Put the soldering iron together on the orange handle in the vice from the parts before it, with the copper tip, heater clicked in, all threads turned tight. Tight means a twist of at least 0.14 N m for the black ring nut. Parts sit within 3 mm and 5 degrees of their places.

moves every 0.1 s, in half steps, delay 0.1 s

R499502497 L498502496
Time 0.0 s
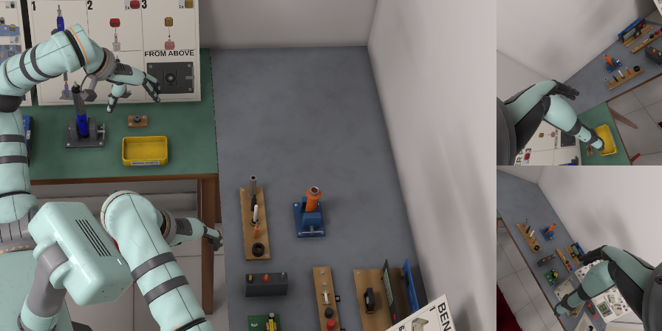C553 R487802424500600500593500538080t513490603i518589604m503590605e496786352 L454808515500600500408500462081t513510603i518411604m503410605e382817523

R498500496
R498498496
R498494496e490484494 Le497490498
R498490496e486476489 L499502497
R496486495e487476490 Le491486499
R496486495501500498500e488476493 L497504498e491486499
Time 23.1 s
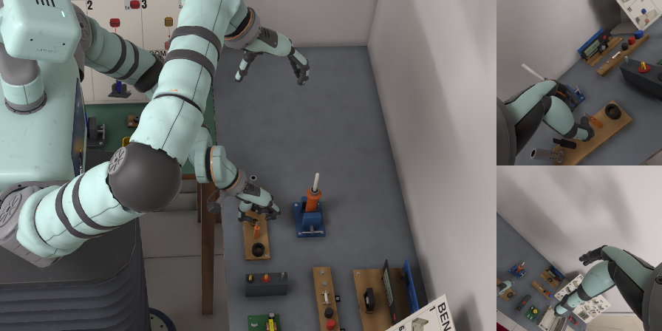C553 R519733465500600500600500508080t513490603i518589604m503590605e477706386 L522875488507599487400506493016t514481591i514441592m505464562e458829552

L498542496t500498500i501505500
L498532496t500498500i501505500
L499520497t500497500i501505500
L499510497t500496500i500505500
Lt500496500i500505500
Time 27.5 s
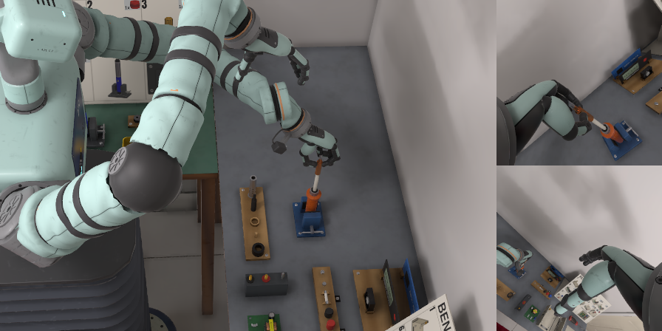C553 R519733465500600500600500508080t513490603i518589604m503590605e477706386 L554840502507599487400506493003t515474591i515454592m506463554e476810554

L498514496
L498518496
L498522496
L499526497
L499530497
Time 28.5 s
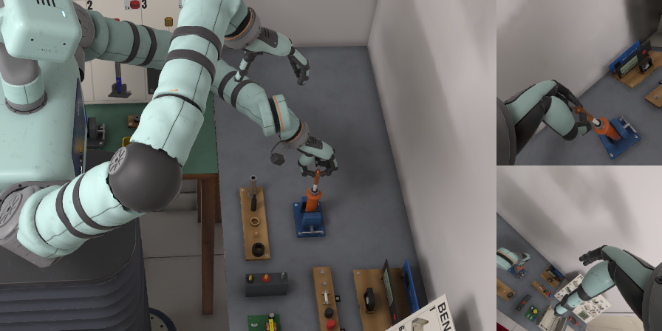C553 R519733465500600500600500508080t513490603i518589604m503590605e477706386 L554849502507599488400506493003t515474591i515453592m506463554e474813553

Lt500498499i501502499
L498498496t500501500i500501500
L498490496i500499500
L498478496t500502500i499498500
L497456498t500502500i500497500
L490442501t500503500i500497500e498472538
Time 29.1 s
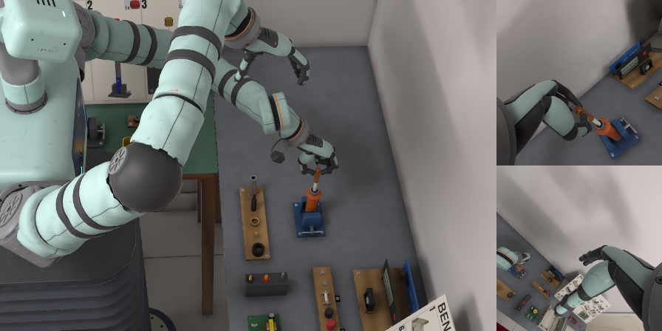C553 R519733466500600500600500508080t513490603i518589604m503590605e477706386 L554846502507599487400506493006t515476591i515452592m506463554e475812553

L462456512t499507499i499490499m500501503
L434478528499500502500t498511500i498485499m500500505
L417504537497500501500m500501506
L410526537496500502500t499503500m500500505
L413542536496500502500i500498500
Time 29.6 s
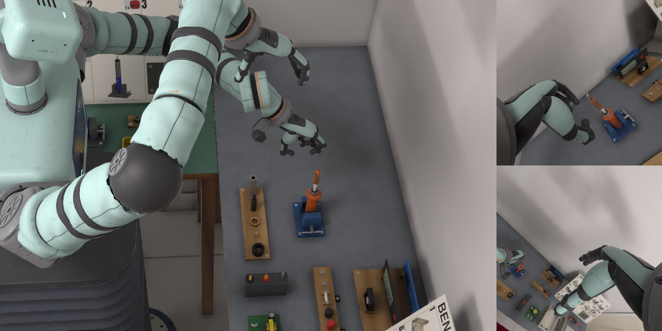C553 R519733465500600500600500508080t513490603i518589604m503590605e477706386 L542837508508599486401507492023t513486591i514438592m506463559e468810564

L420552532496502502500
L435562524m500500501
L450572517
L469574509499500502500
L481572505
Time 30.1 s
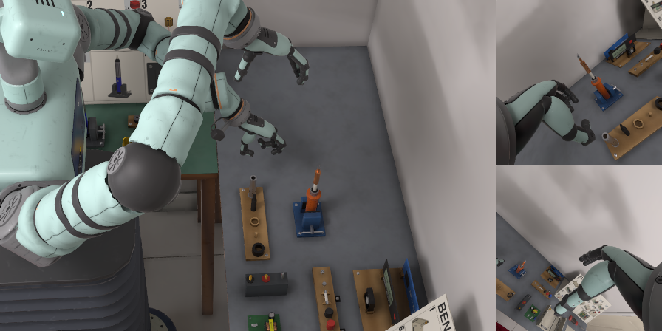C553 R519733466500600500600500508080t513490603i518589604m503590605e477707386 L522852516507598484400506493023t513485590i514436592m506464562e448817574

L490562501
L495552497
L498542496
L498534496
L499522497
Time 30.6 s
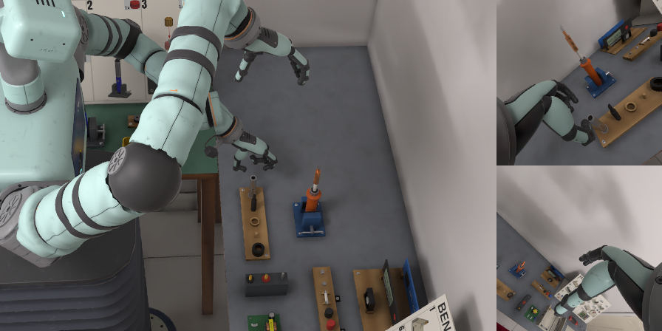C553 R519733466500600500600500508080t513490603i518589604m503590605e477707386 L520868517507598483400506493023t513485590i514436592m506464562e442823572

L499512497e490484517
L498508496
hold
hold
hold
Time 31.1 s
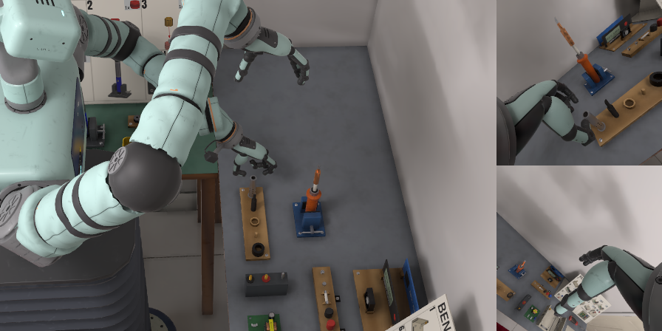C553 R519733465500600500600500508080t513490603i518589604m503590605e477706386 L520871517507598483400506493023t513485590i514436592m506464562e441823571

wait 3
L498506496t501496500i501505500
L499512495
L499520495i500505500
L499526495t500498500i500505500
L499522497t500498500i500505500
L498516496t500497500i500505500
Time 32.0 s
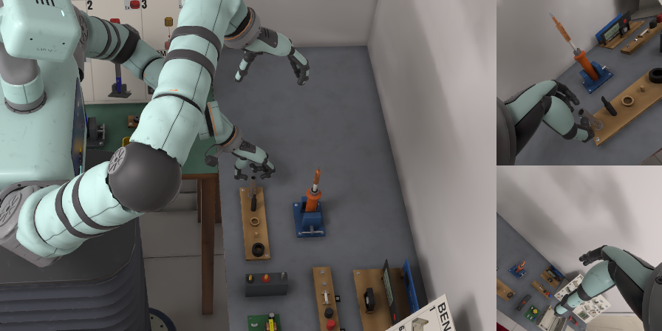C553 R519733465500600500600500508080t513490603i518589604m503590605e477706386 L520875517507598483400506493016t514482590i514442592m506464562e441825570

Lt501497500i501505500
Lt501496500i501505500
Li501505500
Lt500496500i500505500
Lt500496500i500505500
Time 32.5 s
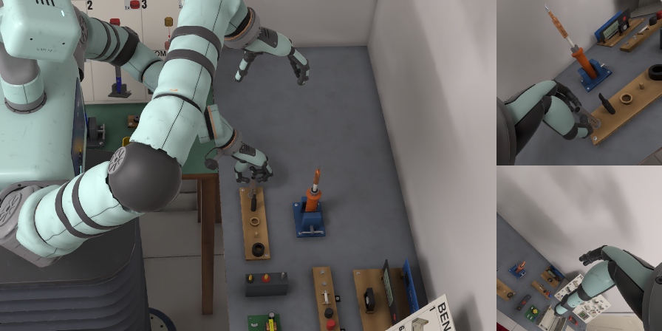C553 R519733465500600500600500508080t513490603i518589604m503590605e477706386 L520877517507598483400506493008t515477591i515449592m506464562e440825569

Lt500500499i500501499
Lt500498498i501503497m500500498
Lm500500497
Lt500496499i500504499
Lt500498499i500504499m500500497
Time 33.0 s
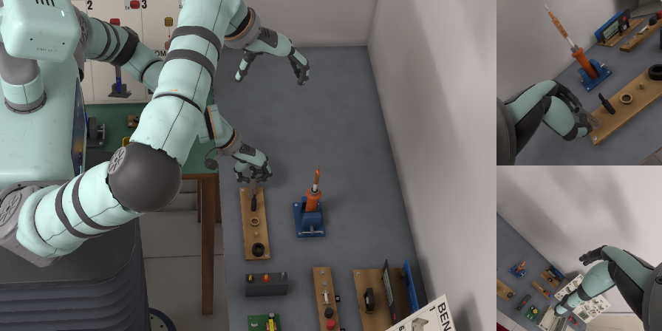C553 R519733465500600500600500508080t513490603i518589604m503590605e477706386 L520877517507598483400506493006t515476590i515451591m506464560e440825569

Li500503499
Lt500499499
L499500497
L499492497
L497478498
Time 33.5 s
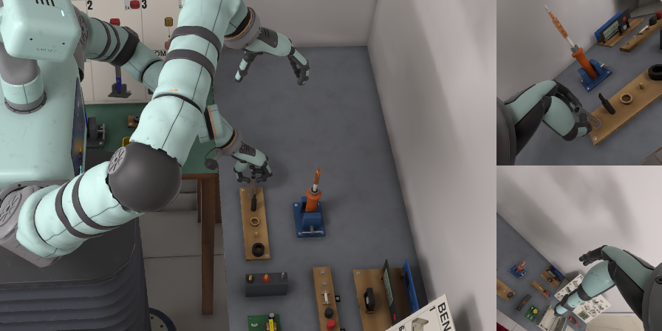C553 R519733465500600500600500508080t513490603i518589604m503590605e477706386 L520877517507598483400506493005t515475590i515451592m506464558e440825569

L498454496
L499432497
L499416495e509454540
L499404495e514446543
L499400495501500503500i501504498
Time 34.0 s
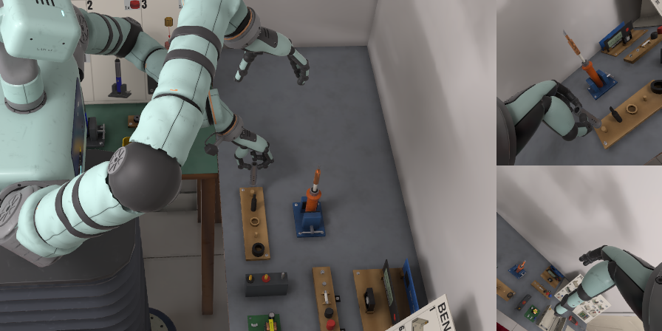C553 R519733466500600500600500508080t513490603i518589604m503590605e477706386 L520862517507598483400506493005t515475590i515451592m506464558e443820573

L500398496t500498499m500499499
L505398491t500497499i501505498m500499498
L512400488
L531410479m500500498
L551422470
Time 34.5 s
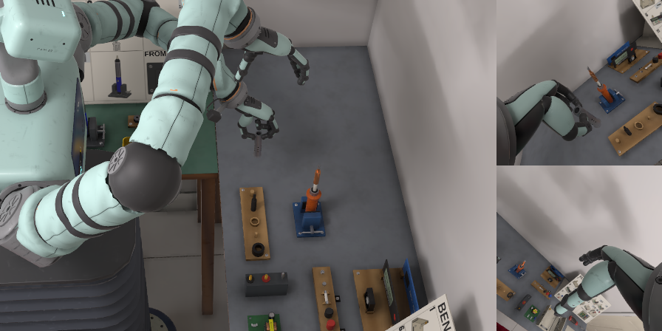C553 R519733466500600500600500508080t513490603i518589604m503590605e477706386 L521834517507598483400505493005t515475591i516452592m506463556e454807578

L566450463
L576476459
L572494461
L563506465
L553508469
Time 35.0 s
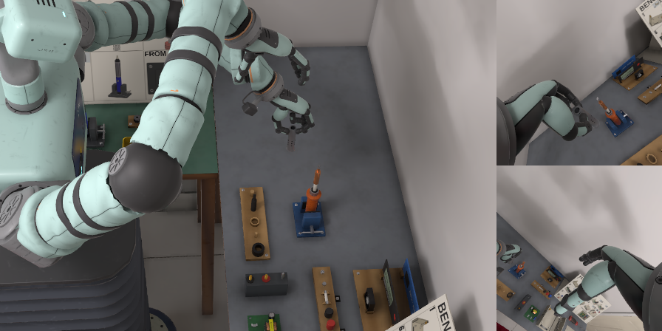C553 R519733465500600500600500508080t513490603i518589604m503590605e477706386 L540822508505598484400504493005t515475591i515452592m506463555e473801567

L546510474
L536510479
L528508484
L519506488
L510504492
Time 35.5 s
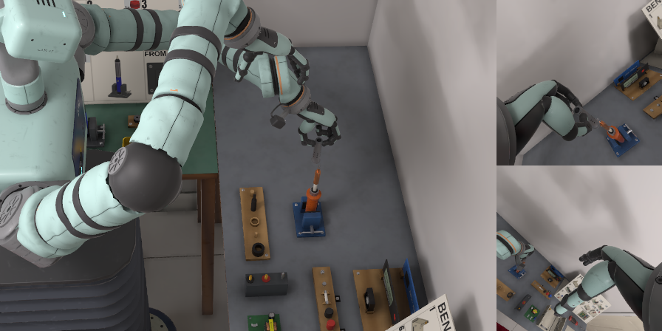C553 R519733465500600500600500508080t513490603i518589604m503590605e477706386 L552823502505598483400504493005t515475591i515452592m506463555e480801558

L503502495
hold
hold
hold
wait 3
L498502496
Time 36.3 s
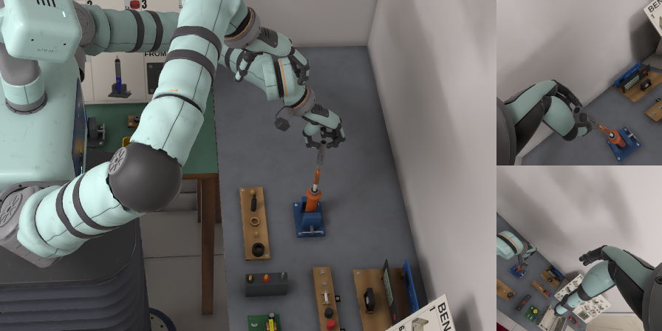C553 R519733465500600500600500508080t513490603i518589604m503590605e477706386 L554824502506598483400505493005t515475591i515451592m506463555e480801557

L498504496497500501500
L499504495
L499506495496498502500
L499516495
L498526496
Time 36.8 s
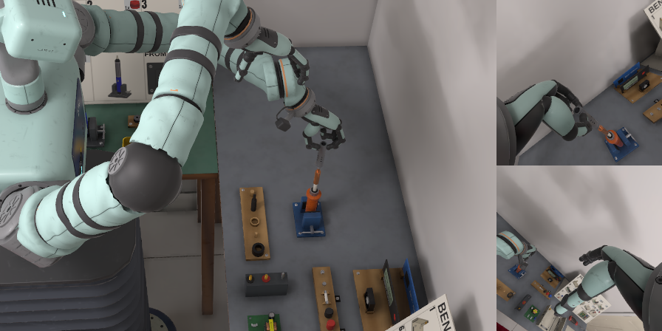C553 R519733466500600500600500508080t513490603i518589604m503590605e477706386 L554825501505598481400504492005t515475591i515451592m506463555e480802556

L498528496
L498526496
L498526496
L498526496
L498532496
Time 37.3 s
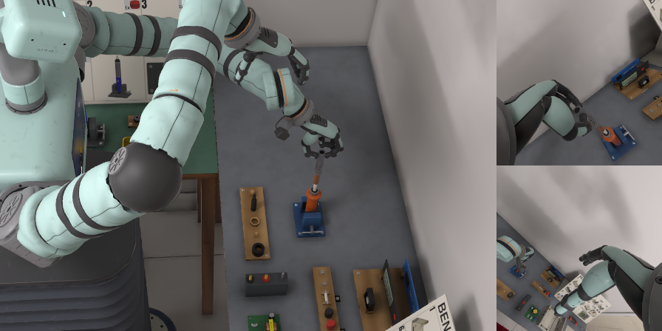C553 R519733466500600500600500508080t513490603i518589604m503590605e477706386 L554832501505598481400503492005t515475591i515451592m506463555e478805556

L499540497
L498548496
L498552496
L498546496
L498534496
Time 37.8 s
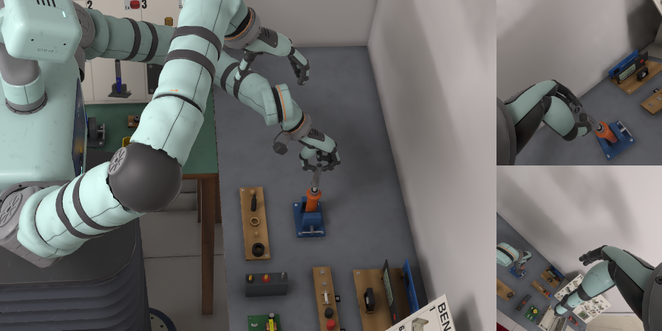C553 R519733465500600500600500508080t513490603i518589604m503590605e477706386 L554844501505598481400503492005t515475591i515451592m506463555e475811555

L497522498
L498514496
L499508497
hold
hold
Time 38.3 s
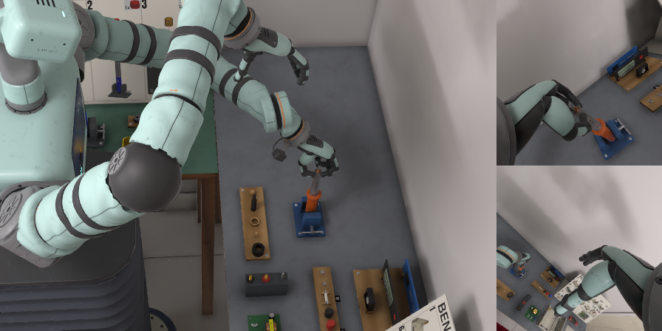C553 R519733465500600500600500508080t513490603i518589604m503590605e477706386 L554849501505598481400503492005t515475591i515451592m506463555e474813554

hold
Lt500497500i500503500
Lt501502506i499495508m499502509
Lt499515513i498479514m499496529
Lt496526513i501465511m498467547
Lt500531507i502469504m496453542
Lt500521501i504482499m497457524
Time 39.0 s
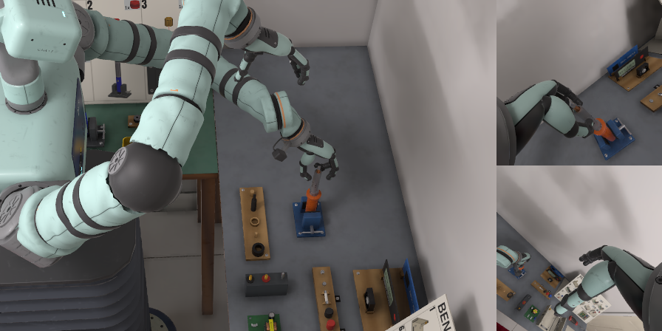C553 R519733466500600500600500508080t513490603i518589604m503590605e477706386 L554849502505598481400504492029t514488603i514432606m505461582e474813554

Lt500511499i503493499m501471505
Lt499505499i502495499m502485500
Lt499503499m502492499
Lm501497499
L497500498t500497501i500503501m500502499
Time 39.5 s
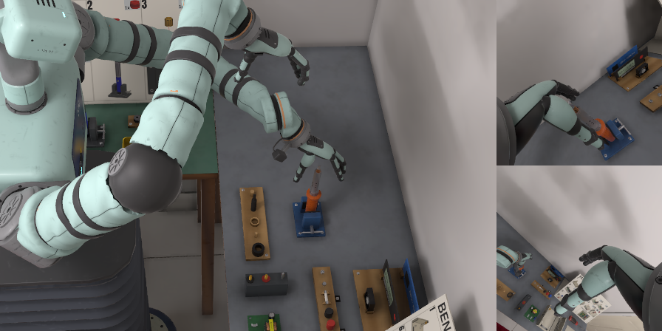C553 R519733465500600500600500508080t513490603i518589604m503590605e477706386 L554849501505598481400503492081t513510603i518411604m503411606e474813554

L498492496t500491501i500509501m500508500
L499478497t500486501i500511501m500512500
L498456496t500487500i500512500m500512500
L491444492498500499500t500499500i500499500m500501500
L467452480494492499500t500495500i500504500m500503500
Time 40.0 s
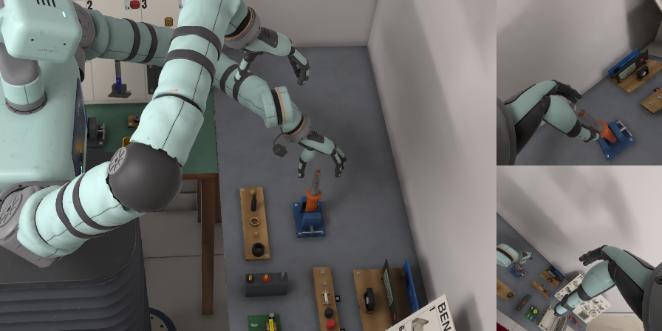C553 R519733466500600500600500508080t513490603i518589604m503590605e477706386 L554843501505598481400504492063t513498605i518423606m504422605e475811555

L443470466488484500500t500497500m500503500
L425502458486478501500i500503500m500505500
L418526453486476501500t500501500i500499500m500501500
L417536452486476501500t500496500i500502500m500501500
L419542452486478501500t500499500i500502500m500502500e440554504
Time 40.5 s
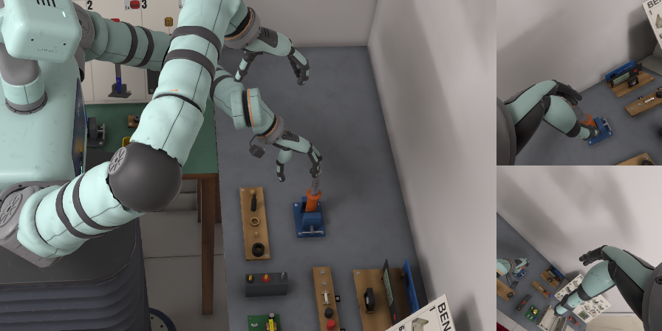C553 R519733466500600500600500508080t513490603i518589604m503590605e477706386 L539838493510595472403503476056t513494605i518425606m504426605e470817554

L430558458487480499500t500498500i500500499m500501500e436550506
L443572466488484500500t500494500i500503500m500504500e434542509
L462580477493490500500t500501500i500501500m500501500e443528517
L479582488497494501500e457514525
L491576492m500499500e469506528
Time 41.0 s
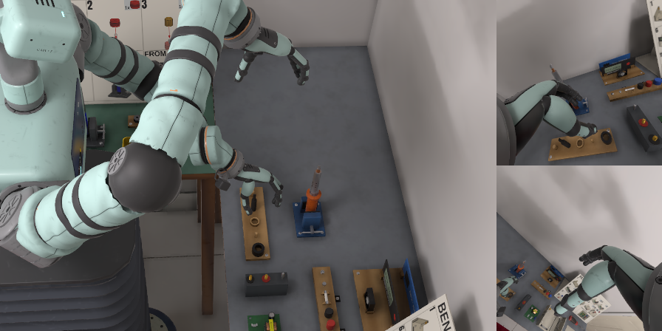C553 R519733465500600500600500508080t513490603i518589604m503590605e477706386 L523855483517592463408501460049t513490605i518428605m504429605e457831548

L496568495e476500528
L498558496e481498528
L498548499e484496527
L498538499e486496527
L499530497
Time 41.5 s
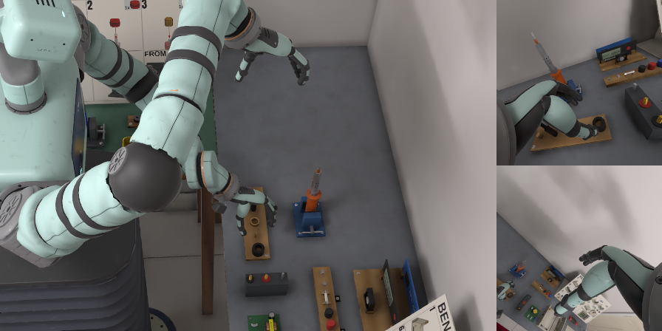C553 R519733465500600500600500508080t513490603i518589604m503590605e477706386 L521872482517591463409500459053t513493605i518428605m504428605e453834548

L499522497
L499512497
L499506497
hold
hold
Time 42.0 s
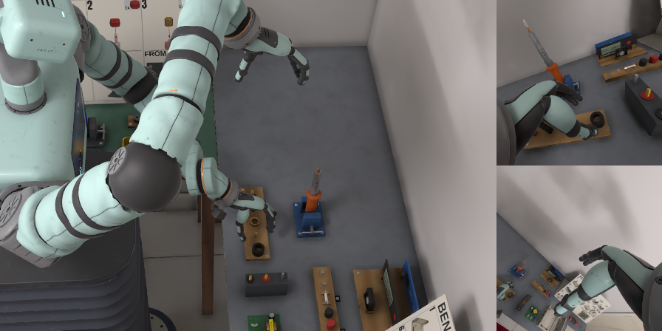C553 R519733465500600500600500508080t513490603i518589604m503590605e477706386 L522877482517591463409500459053t513493605i518428605m504428605e452834547

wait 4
L499510495t500497500i500503500m500503500
L499520490t500496500i500504500m500505500
L502532485t500496500i500504500m500505500
L504540481t500496500i500505500m500505500
L503534483t500496500i500505500m500505500
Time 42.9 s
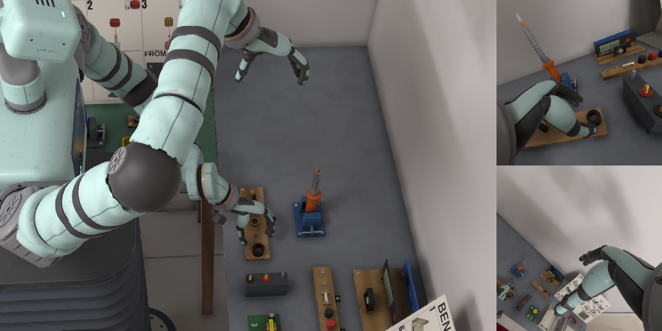C553 R519733466500600500600500508080t513490603i518589604m503590605e477706386 L522881481517591463409500459046t513490605i518431605m504432605e452835545

L502524489t500496500i500505500m500505500e500494516
Lt500496500i500505500m500505500
L499504497t500496500i500505500m500505500
Lt499496500i500506500m500505500
Lt499495500i500506500m500505500
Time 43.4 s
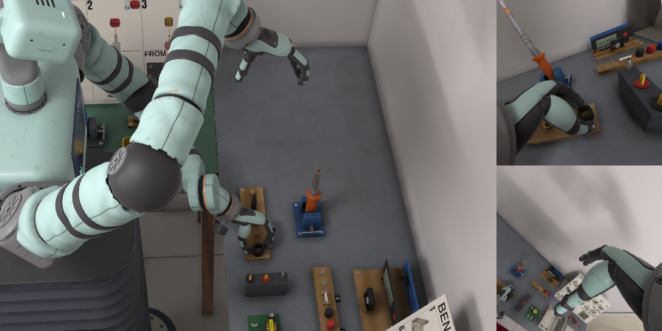C553 R519733465500600500600500508080t513490603i518589604m503590605e477706386 L523886478517591463409500459034t513485605i518438606m504439605e453836543

Lt500495500i500506500m500505500
Lt500495500i500506500m500505500
Lt500499500i500501500m500505500
Lm500505500
Lt500495499i500504499m500501499
